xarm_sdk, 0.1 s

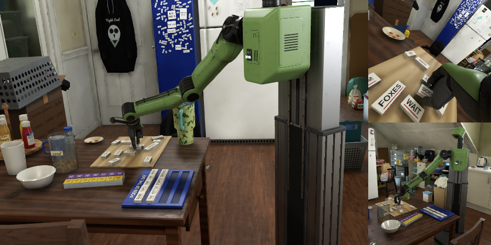R 381 -619 42, -1 -2 -100, -47 -88 2, 21, tips 15 28 124, 23 64 125, 6 64 125, -10 40 59. Base. Camera 886 1095 653, -39 -88 -28, -90 43 -7
arm.set_servo_cartesian([380.6, -618.9, 42.1, 178.6, 0.1, -28.3])
arm.set_gripper_position(190)
arm.move_thumb(15.4, 27.9, 123.9)
arm.move_index(23.4, 64.5, 125.1)
arm.move_middle(5.7, 64.3, 124.9)
arm.move_ring(-10.0, 40.3, 59.1)
base.move(0.0, 0.0, 0.0)

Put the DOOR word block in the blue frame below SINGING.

arm.set_servo_cartesian([379.1, -618.3, 68.6, 176.7, 0.7, -28.1])
arm.set_gripper_position(58)
arm.move_thumb(16.2, 39.9, 120.4)
arm.move_index(22.7, 58.6, 123.3)
arm.move_middle(6.4, 59.0, 122.9)
arm.move_ring(-10.0, 41.2, 57.0)
base.move(-0.4, 0.0, 0.0)
